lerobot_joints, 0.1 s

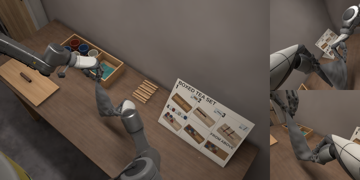R joints 115 62 -135 113 3 4 150, 602 -82 233, -23 46 -86, 94 35 -6, 0, tips 17 44 135, 24 55 136, 6 53 136, -11 51 132. L joints 131 62 -125 123 60 -19 78, 627 56 365, 13 -17 -98, -79 58 -21, 0, tips 18 -45 135, 27 -56 136, 6 -54 135, -11 -52 131. Torso joints 698. Base. Camera 224 -554 1300, 41 38 -83, 66 -75 -2
{"right_j1.pos": 115.5, "right_j2.pos": 62.2, "right_j3.pos": -135.1, "right_j4.pos": 113.1, "right_j5.pos": 3.5, "right_j6.pos": 3.8, "right_j7.pos": 149.9, "right_grip.pos": 0, "right_thumb_x.pos": 17.4, "right_thumb_y.pos": 44.3, "right_thumb_z.pos": 134.9, "right_index_x.pos": 24.4, "right_index_y.pos": 54.9, "right_index_z.pos": 135.6, "right_middle_x.pos": 5.8, "right_middle_y.pos": 53.1, "right_middle_z.pos": 136.4, "right_ring_x.pos": -11.4, "right_ring_y.pos": 51.5, "right_ring_z.pos": 131.6, "left_j1.pos": 130.6, "left_j2.pos": 62.3, "left_j3.pos": -125.2, "left_j4.pos": 122.9, "left_j5.pos": 59.5, "left_j6.pos": -19.3, "left_j7.pos": 78.4, "left_grip.pos": 0, "left_thumb_x.pos": 17.6, "left_thumb_y.pos": -45.4, "left_thumb_z.pos": 134.9, "left_index_x.pos": 26.9, "left_index_y.pos": -56.2, "left_index_z.pos": 136.2, "left_middle_x.pos": 5.8, "left_middle_y.pos": -53.7, "left_middle_z.pos": 134.7, "left_ring_x.pos": -11.2, "left_ring_y.pos": -51.6, "left_ring_z.pos": 131.4, "t1.pos": 698.2, "forward.pos": 0.0, "left.pos": 0.0, "turn_left.pos": 0.0}

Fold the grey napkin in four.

{"right_j1.pos": 122.6, "right_j2.pos": 61.3, "right_j3.pos": -141.6, "right_j4.pos": 116.6, "right_j5.pos": 3.2, "right_j6.pos": 0.0, "right_j7.pos": 151.8, "right_grip.pos": 0, "right_thumb_x.pos": 19.0, "right_thumb_y.pos": 61.1, "right_thumb_z.pos": 128.5, "right_index_x.pos": 22.3, "right_index_y.pos": 45.1, "right_index_z.pos": 131.6, "right_middle_x.pos": 5.6, "right_middle_y.pos": 46.1, "right_middle_z.pos": 132.8, "right_ring_x.pos": -11.4, "right_ring_y.pos": 52.1, "right_ring_z.pos": 130.9, "left_j1.pos": 130.2, "left_j2.pos": 63.0, "left_j3.pos": -123.6, "left_j4.pos": 125.6, "left_j5.pos": 57.3, "left_j6.pos": -25.4, "left_j7.pos": 84.0, "left_grip.pos": 0, "left_thumb_x.pos": 19.1, "left_thumb_y.pos": -61.9, "left_thumb_z.pos": 128.6, "left_index_x.pos": 22.7, "left_index_y.pos": -43.8, "left_index_z.pos": 131.2, "left_middle_x.pos": 5.7, "left_middle_y.pos": -49.7, "left_middle_z.pos": 132.7, "left_ring_x.pos": -11.2, "left_ring_y.pos": -51.5, "left_ring_z.pos": 131.4, "t1.pos": 698.1, "forward.pos": -0.2, "left.pos": -0.1, "turn_left.pos": 0.0}
